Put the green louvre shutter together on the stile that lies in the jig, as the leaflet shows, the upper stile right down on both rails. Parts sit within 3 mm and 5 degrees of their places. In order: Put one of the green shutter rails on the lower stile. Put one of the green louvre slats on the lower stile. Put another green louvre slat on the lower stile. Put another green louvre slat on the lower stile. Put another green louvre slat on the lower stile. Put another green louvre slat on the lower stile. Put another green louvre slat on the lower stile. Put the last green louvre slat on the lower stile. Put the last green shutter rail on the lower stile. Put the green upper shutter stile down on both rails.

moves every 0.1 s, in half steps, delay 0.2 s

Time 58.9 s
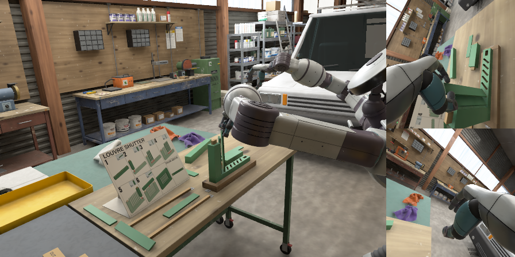C517 R592568700474587543454450574057t522519653i529596655m506597655e723584656 L528612582457591499505501400018t525469634i525417636m509444578e539558444

hold
hold
L502500501
hold
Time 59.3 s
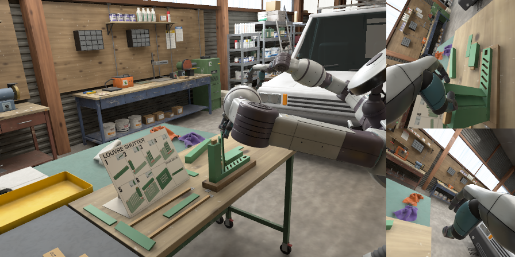C517 R592568700474587543454450574057t522519653i529596655m506597655e723584656 L528613582458591499505501400018t525469634i525416636m509444578e539559444

hold
L503502499
L504504499501500503500
L507508498501500504500
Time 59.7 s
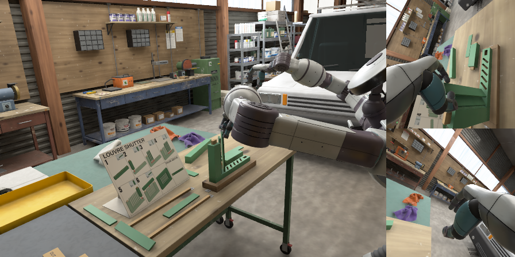C517 R592568700474587543454450574057t522519653i529596655m506597655e723584656 L529614582458591499505501400018t525469634i525416636m509444578e539559444

L508512496501500504500
L507514498501500504500e500500500
L503516499
L500514500
